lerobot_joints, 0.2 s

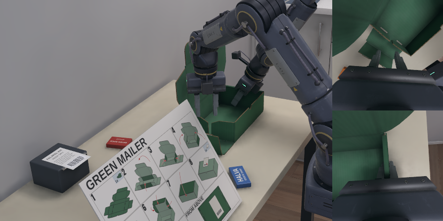R joints -23 42 -24 108 -43 4 39, 552 -159 23, 50 5 -86, 11 -99 0, 10. L joints -16 37 1 89 -23 61 -23, 500 110 110, 1 0 -100, -78 -62 -1, 40. Torso joints 458. Base. Camera -305 1340 832, 55 -71 -44, -81 -59 -6
{"right_j1.pos": -22.9, "right_j2.pos": 42.2, "right_j3.pos": -23.8, "right_j4.pos": 108.4, "right_j5.pos": -43.4, "right_j6.pos": 4.4, "right_j7.pos": 39.5, "right_grip.pos": 9, "left_j1.pos": -15.8, "left_j2.pos": 37.1, "left_j3.pos": 0.9, "left_j4.pos": 89.0, "left_j5.pos": -22.7, "left_j6.pos": 61.1, "left_j7.pos": -22.8, "left_grip.pos": 36, "t1.pos": 457.6, "forward.pos": 0.0, "left.pos": 0.0, "turn_left.pos": 0.0}

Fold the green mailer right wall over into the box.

{"right_j1.pos": -25.6, "right_j2.pos": 44.9, "right_j3.pos": -28.5, "right_j4.pos": 108.9, "right_j5.pos": -43.3, "right_j6.pos": -1.1, "right_j7.pos": 41.0, "right_grip.pos": 8, "left_j1.pos": -14.4, "left_j2.pos": 34.8, "left_j3.pos": -1.7, "left_j4.pos": 90.4, "left_j5.pos": -21.5, "left_j6.pos": 61.1, "left_j7.pos": -17.8, "left_grip.pos": 36, "t1.pos": 456.8, "forward.pos": 0.1, "left.pos": 0.0, "turn_left.pos": 0.0}
